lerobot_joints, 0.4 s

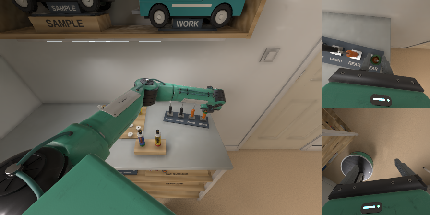R joints 11 78 -16 125 -103 93 -142, 414 -429 144, 0 0 -100, 0 -100 0, 110. L joints 83 13 -99 64 57 -72 -97, 798 88 106, 46 20 -87, 39 -92 0, 32. Torso joints 664. Base. Head 31 41. Camera 128 41 663, 64 38 -66, 51 -86 0
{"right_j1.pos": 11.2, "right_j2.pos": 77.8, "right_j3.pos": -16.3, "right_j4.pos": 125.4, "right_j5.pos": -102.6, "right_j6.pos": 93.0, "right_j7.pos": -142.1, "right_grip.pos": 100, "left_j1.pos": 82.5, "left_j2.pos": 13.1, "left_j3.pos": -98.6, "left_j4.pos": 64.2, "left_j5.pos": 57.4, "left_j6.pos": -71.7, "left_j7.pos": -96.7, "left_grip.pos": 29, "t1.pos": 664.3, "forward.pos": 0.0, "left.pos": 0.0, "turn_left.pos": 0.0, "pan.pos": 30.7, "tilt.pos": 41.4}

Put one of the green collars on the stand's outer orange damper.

{"right_j1.pos": 11.2, "right_j2.pos": 77.8, "right_j3.pos": -16.3, "right_j4.pos": 125.4, "right_j5.pos": -102.6, "right_j6.pos": 93.0, "right_j7.pos": -142.1, "right_grip.pos": 100, "left_j1.pos": 79.4, "left_j2.pos": 12.0, "left_j3.pos": -99.3, "left_j4.pos": 61.5, "left_j5.pos": 55.3, "left_j6.pos": -68.9, "left_j7.pos": -96.2, "left_grip.pos": 0, "t1.pos": 664.3, "forward.pos": 0.0, "left.pos": -0.1, "turn_left.pos": 0.0, "pan.pos": 30.5, "tilt.pos": 41.4}
